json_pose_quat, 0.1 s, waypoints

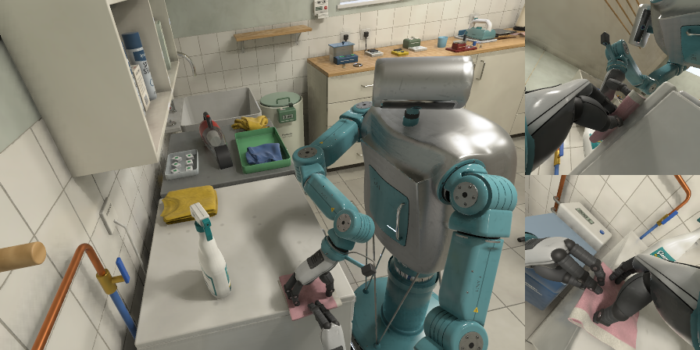R 474 190 866, 1 0 -100, 100 -10 1, 69, tips 14 3 125, 21 86 126, 4 87 125. L 473 218 857, 5 -100 -8, 1 8 -100, 0, tips 15 -39 125, 21 -51 126, 3 -48 126. Base. Camera 652 665 1555, -16 -83 -53, -96 25 -10
{"right": {"position": [0.474, 0.190, 0.866], "rotation": [0.003, 0.740, 0.673, 0.001], "gripper": 0.069, "thumb": [0.014, 0.003, 0.125], "index": [0.021, 0.086, 0.126], "middle": [0.004, 0.087, 0.125]}, "left": {"position": [0.473, 0.218, 0.857], "rotation": [0.023, -0.013, 0.736, -0.676], "gripper": 0.000, "thumb": [0.015, -0.039, 0.125], "index": [0.021, -0.051, 0.126], "middle": [0.003, -0.048, 0.126]}, "base": [0.000, 0.000, 0.000]}

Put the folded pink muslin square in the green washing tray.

{"right": {"position": [0.473, 0.190, 0.871], "rotation": [0.006, 0.737, 0.676, 0.003], "gripper": 0.068, "thumb": [0.015, 0.003, 0.125], "index": [0.021, 0.087, 0.126]}, "left": {"position": [0.473, 0.217, 0.854], "rotation": [0.021, -0.014, 0.737, -0.675], "thumb": [0.019, -0.073, 0.108], "index": [0.018, -0.026, 0.113], "middle": [0.006, -0.035, 0.118]}}
